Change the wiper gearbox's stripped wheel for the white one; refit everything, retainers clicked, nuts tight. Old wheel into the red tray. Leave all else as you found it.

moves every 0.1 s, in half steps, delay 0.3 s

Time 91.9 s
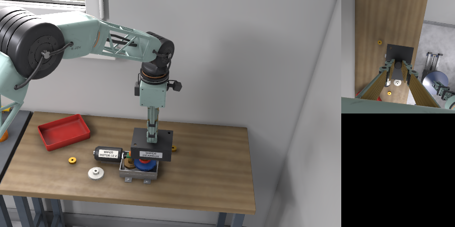C541 R500756520499600500494499400027e432617438

R574568464
R564574468
R544574477
R527566487
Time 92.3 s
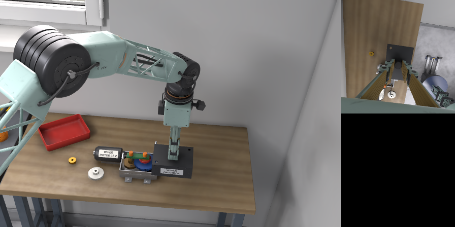C541 R518768511499600500494500400027e445626436

R511550496
R502532499
R498514501
R498506501500500500519
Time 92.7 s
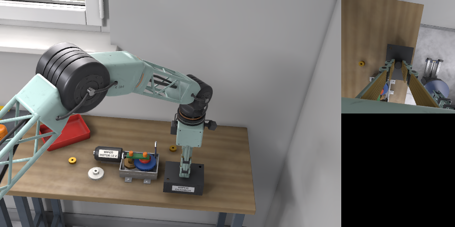C541 R527784506499600500494500400027e455637436

hold
hold
hold
hold
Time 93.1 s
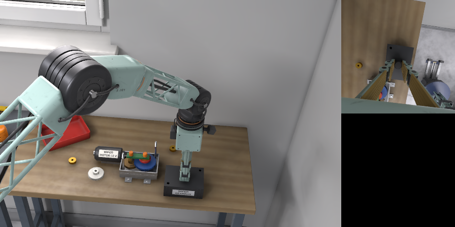C541 R527787507500600500494500400030e456639437

hold
hold
R499478498
R496458500
R481448511
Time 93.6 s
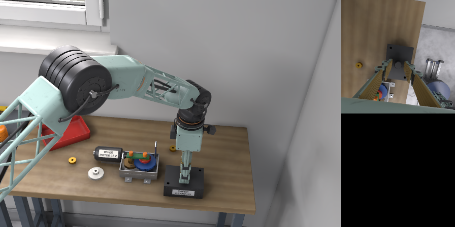C541 R527787507500600500494500400046e456639437

R462456522500500500486
R435462535
R418464545
R408474553
